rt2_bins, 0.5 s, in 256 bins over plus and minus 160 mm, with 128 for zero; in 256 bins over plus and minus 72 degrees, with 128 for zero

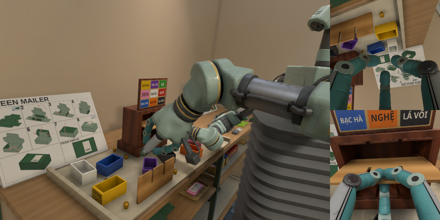R 589 -47 165, 94 -35 2, -28 -78 -56, 2, tips 0 -8 146, 6 1 144, -11 5 146. L 521 385 240, 55 -31 -78, 24 95 -21, 23, tips 0 20 147, 17 -10 146, -17 -10 146. Base. Camera 388 837 456, 22 -95 -24, -97 -24 9

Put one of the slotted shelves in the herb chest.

0 165 112 128 128 128 128 251 128 127 128 128 128 128 128 128 128 128 128 128 128 128 128 213 128 128 128 128 128 128 128 128 128 128 128 128
